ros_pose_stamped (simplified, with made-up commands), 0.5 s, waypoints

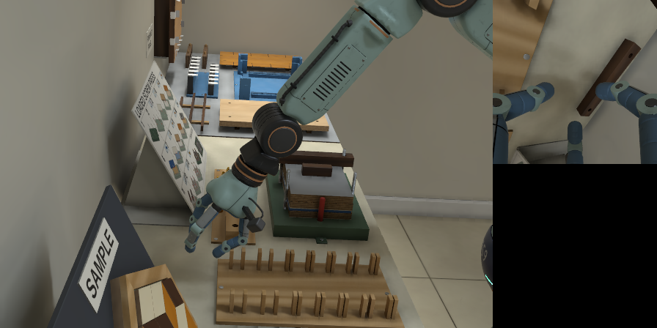R 647 113 95, 46 6 -88, 88 8 47, 51, tips 0 -34 147, 29 17 146, -29 17 146. Base. Camera 491 1074 671, 8 -91 -40, -99 -12 7
pose: {position: {x: 0.6470, y: 0.1134, z: 0.0950}, orientation: {x: 0.654, y: 0.717, z: 0.185, w: 0.154}}
gripper: {position: 0.0515}
thumb: {thumb_x: 0.0000, thumb_y: -0.0338, thumb_z: 0.1467}
index: {index_x: 0.0292, index_y: 0.0171, index_z: 0.1464}
middle: {middle_x: -0.0290, middle_y: 0.0170, middle_z: 0.1465}
base: {forward: 0.0000, left: 0.0000, turn_left: 0.000}

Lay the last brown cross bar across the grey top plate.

pose: {position: {x: 0.7672, y: 0.1302, z: 0.0645}, orientation: {x: 0.653, y: 0.717, z: 0.187, w: 0.156}}
gripper: {position: 0.0504}
thumb: {thumb_x: 0.0000, thumb_y: -0.0343, thumb_z: 0.1467}
index: {index_x: 0.0286, index_y: 0.0171, index_z: 0.1463}
middle: {middle_x: -0.0292, middle_y: 0.0169, middle_z: 0.1464}
base: {forward: 0.0000, left: 0.0002, turn_left: 0.000}
